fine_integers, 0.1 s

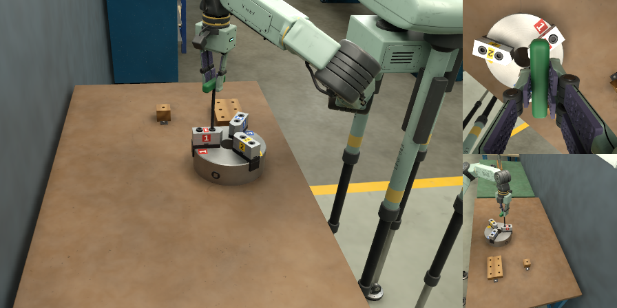R 596 -2 1071, 0 0 -100, 78 -63 0, 17. Base. Camera 745 1013 1544, -16 -82 -55, -99 16 5
59562,-234,107076,28328,13538,8,1702,0,0,0

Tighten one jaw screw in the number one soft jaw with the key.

59676,-271,107078,24769,19301,13,4,-11,-5,0
